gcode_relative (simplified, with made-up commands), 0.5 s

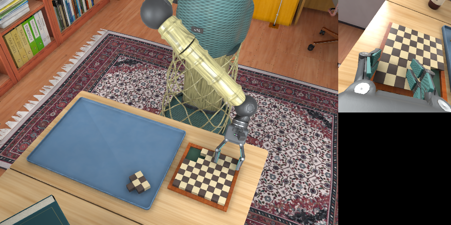R 742 323 54, 65 -2 -76, -2 -100 1, 76. Camera 1443 337 1057, -63 -24 -74, -37 93 2

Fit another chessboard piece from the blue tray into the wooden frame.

G91 G1 X-0.7 Y0.2 Z-0.3 A0.0 B0.0 C0.0 S90.7
